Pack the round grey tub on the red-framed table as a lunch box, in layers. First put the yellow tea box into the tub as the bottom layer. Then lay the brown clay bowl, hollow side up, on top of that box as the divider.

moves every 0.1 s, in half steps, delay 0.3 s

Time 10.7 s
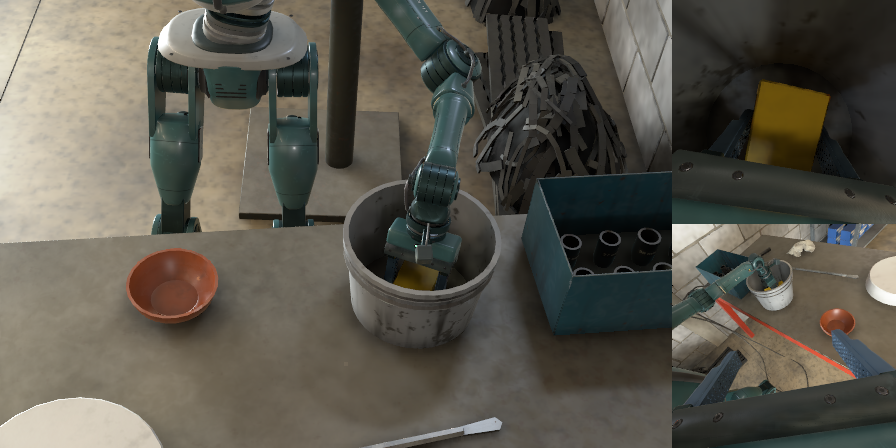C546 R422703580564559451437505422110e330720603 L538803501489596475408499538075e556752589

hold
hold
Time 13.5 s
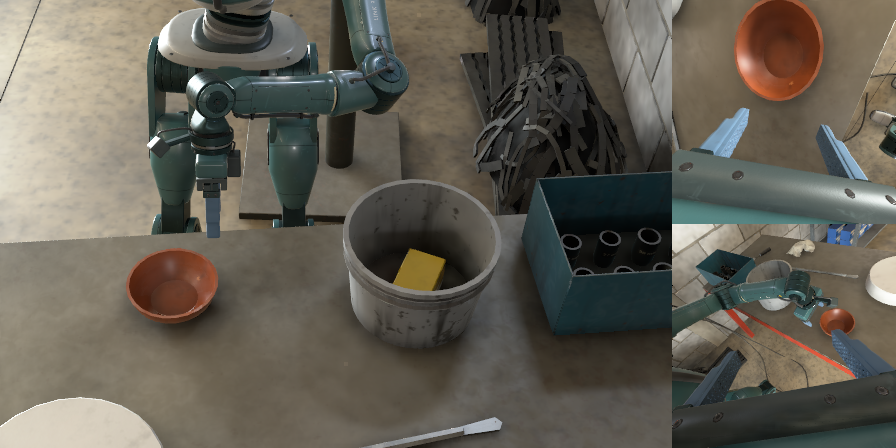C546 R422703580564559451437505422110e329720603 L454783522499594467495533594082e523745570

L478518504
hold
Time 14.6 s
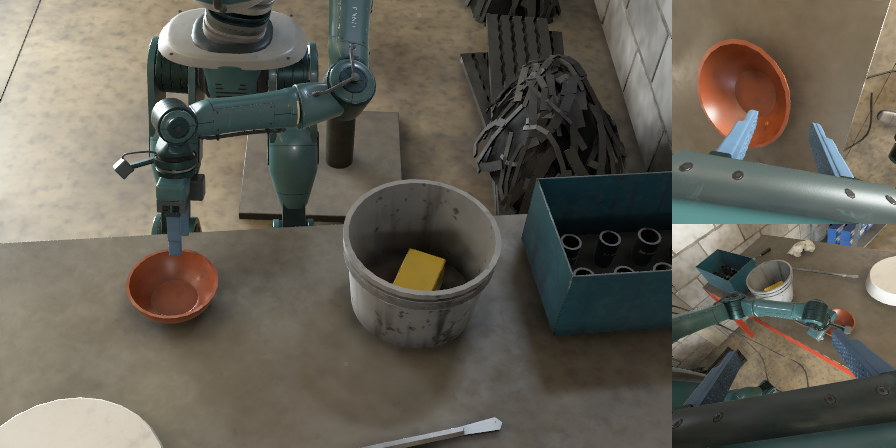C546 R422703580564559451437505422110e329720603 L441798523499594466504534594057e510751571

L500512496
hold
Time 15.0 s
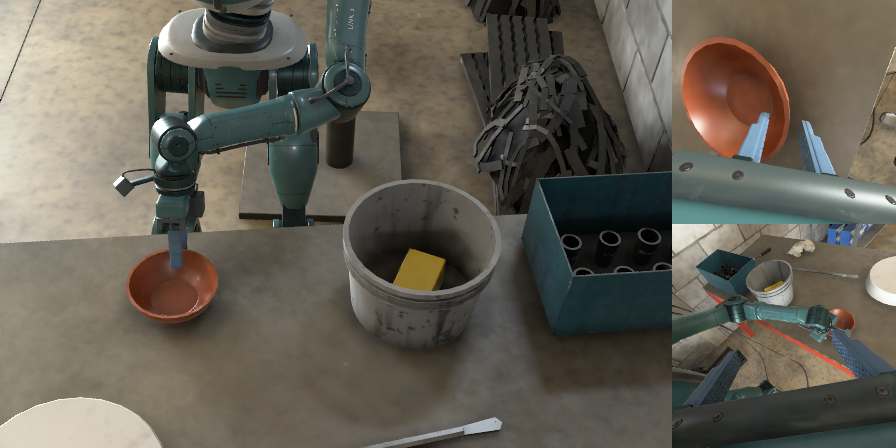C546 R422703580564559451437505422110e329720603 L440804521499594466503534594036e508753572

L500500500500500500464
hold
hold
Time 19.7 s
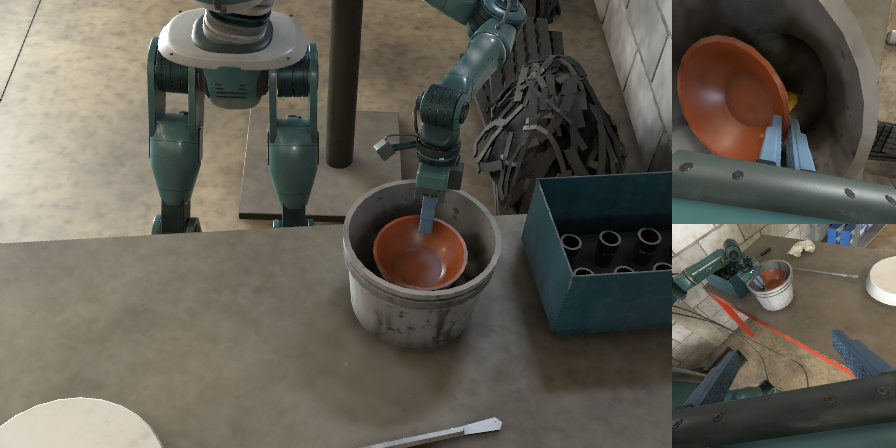C546 R422703580564559451437505422110e330720603 L543782520495597475520525595008e575735602

hold
hold
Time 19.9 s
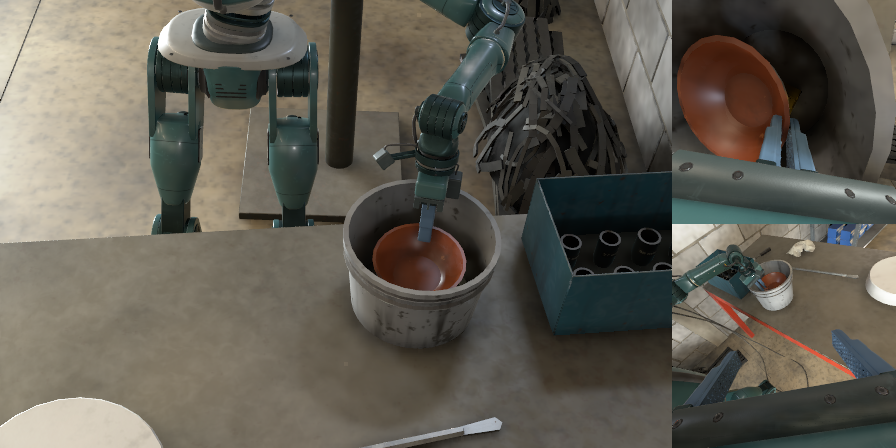C546 R422703580564559451437505422110e330720603 L543786520495597475520526595008e575737603

hold
L500504500504500500519
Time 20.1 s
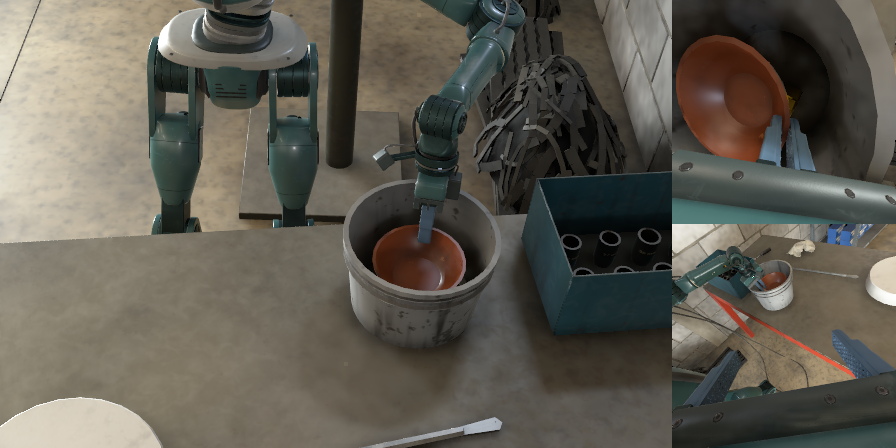C546 R422703580564559451437505422110e330720603 L543786520495596474520527594008e575737603

hold
L499500498502500499500
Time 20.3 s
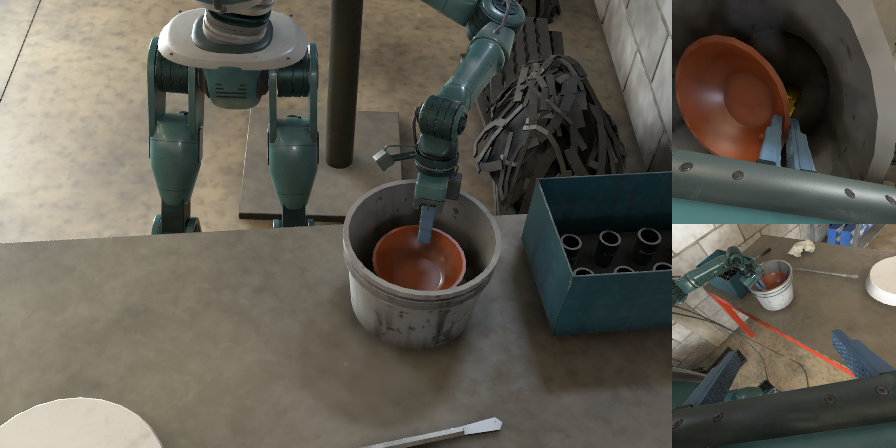C546 R422703580564559451437505422110e329720603 L543787520495596474520527594008e575737603

hold
hold
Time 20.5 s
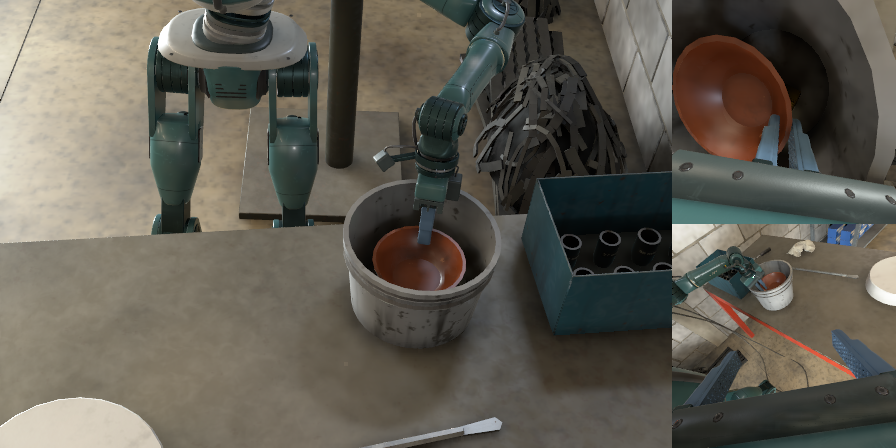C546 R422703580564559451437505422110e329720603 L543787520494597475520525595017e575737603

hold
L501478506500500500521
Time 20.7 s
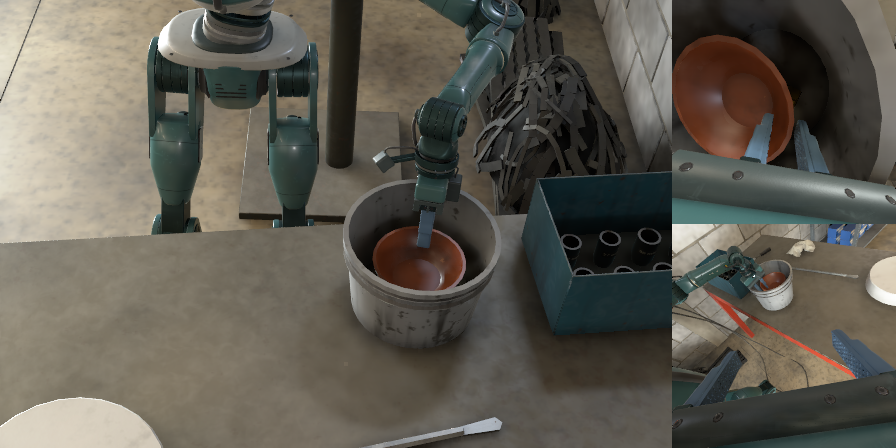C546 R422703580564559451437505422110e329720603 L543787520495597475520525595027e575737603

L501452511
L502428508
L500414504
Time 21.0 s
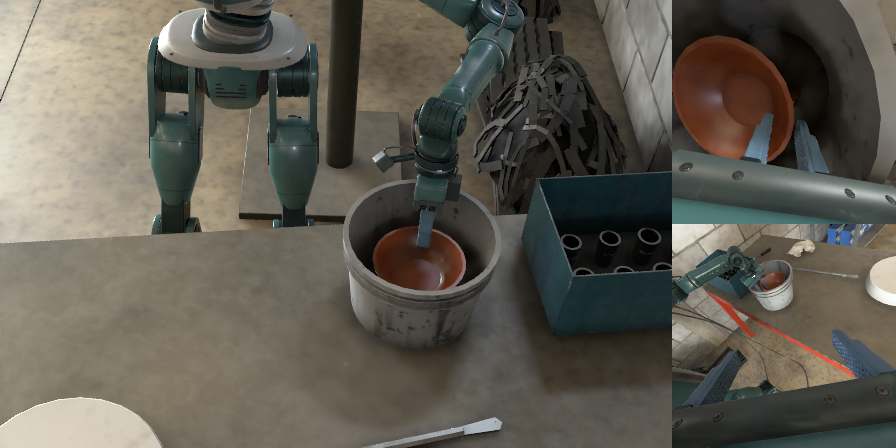C546 R422703580564559451437505422110e330720603 L543787520495597475520525595027e575737602

L496408511497500499500
L494410520495500498500
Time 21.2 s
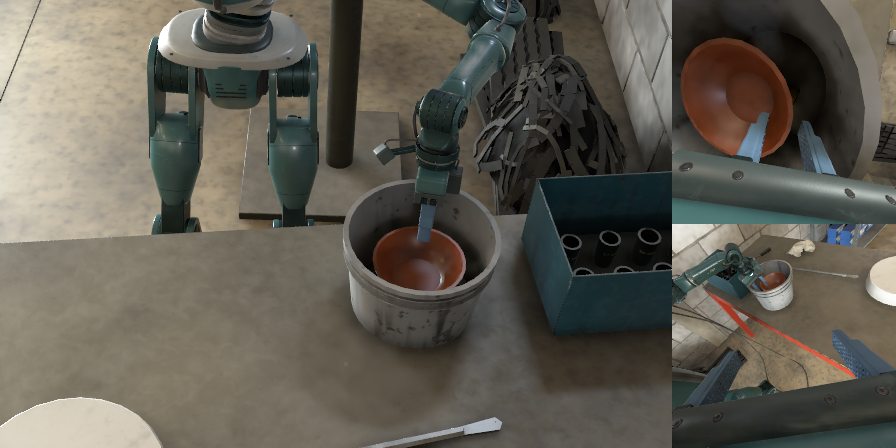C546 R422703580564559451437505422110e330720603 L543782521495597475520525595041e576735603

L492416530492500497500
L490426538490500498500
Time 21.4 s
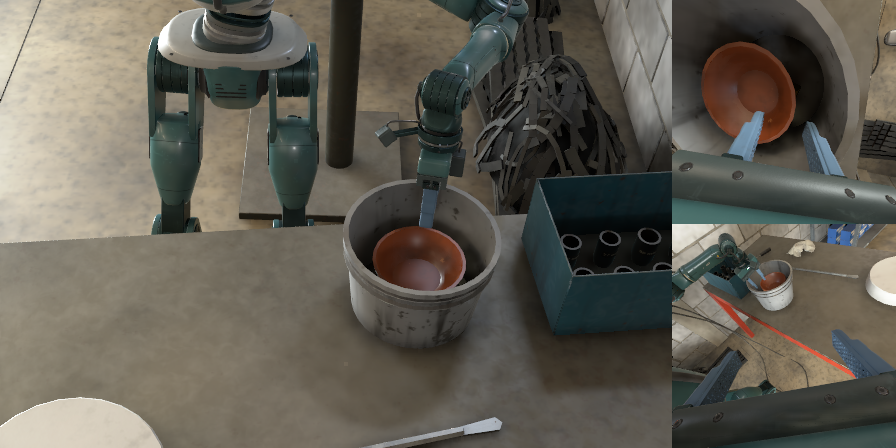C546 R422703580564559451437505422110e330720603 L543773522495597475520525595048e576733603

L489442537490500498500
L491458527
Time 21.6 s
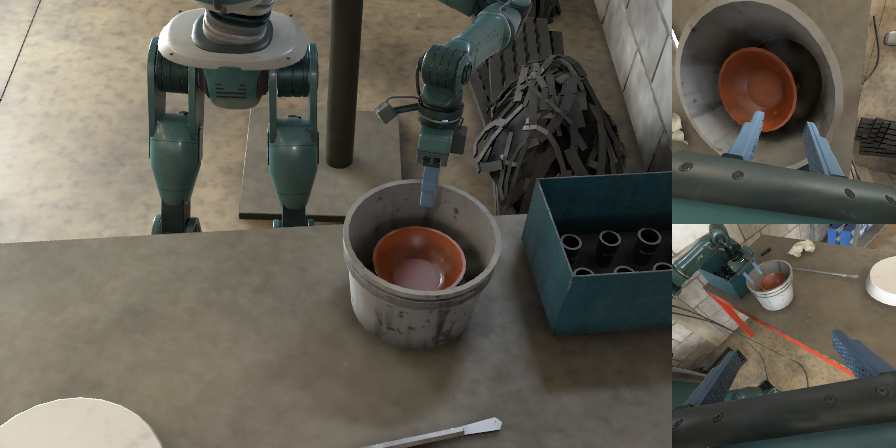C546 R422703580564559451437505422110e330720603 L542763524496596473520527594048e577730603

L495480513
L499494503500500500500
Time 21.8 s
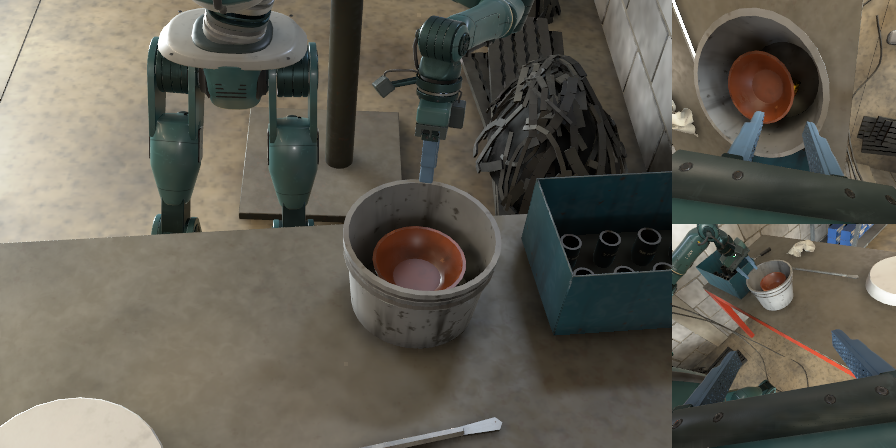C546 R422703580564559451437505422110e330720603 L541754528497595469520531593048e579727606

hold
hold
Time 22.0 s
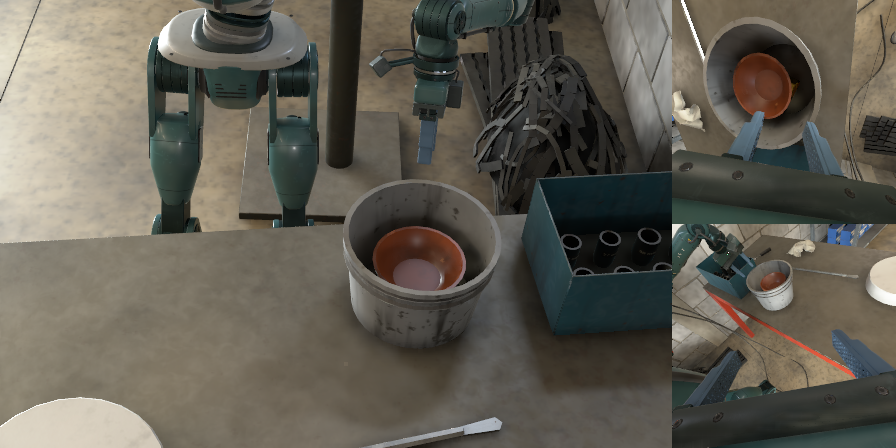C546 R422703580564559451437505422110e330720603 L540749531497594467521533592048e580726608

hold
hold
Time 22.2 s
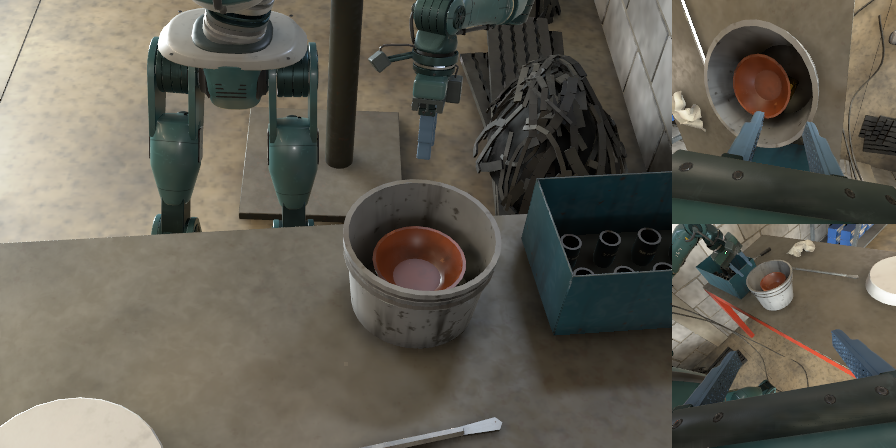C546 R422703580564559452437505422110e330720603 L540749532497594467521533592048e580725608

hold
hold
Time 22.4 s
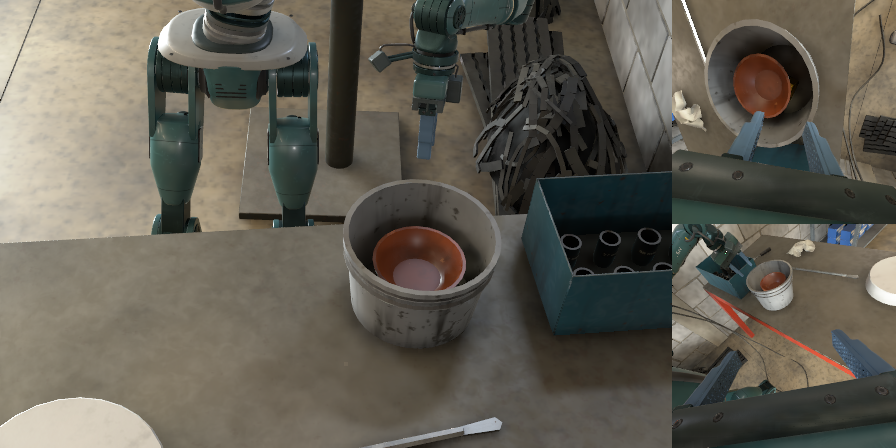C546 R422703580564559451437505422110e330720603 L540748532497594467521533592048e580725608

hold
hold
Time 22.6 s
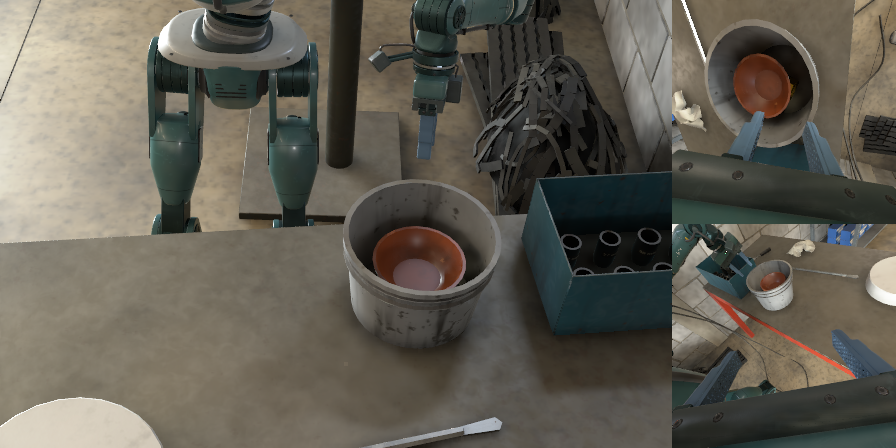C546 R422703580564559451437505422110e330720603 L540748532497594467521533592048e580725608

hold
hold
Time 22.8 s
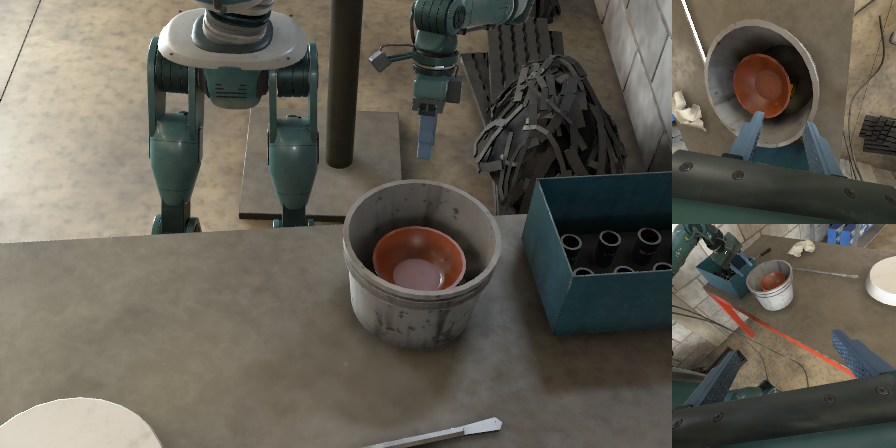C546 R422703580564559451437505422110e330720603 L540748532497594467521533592048e580725608

done
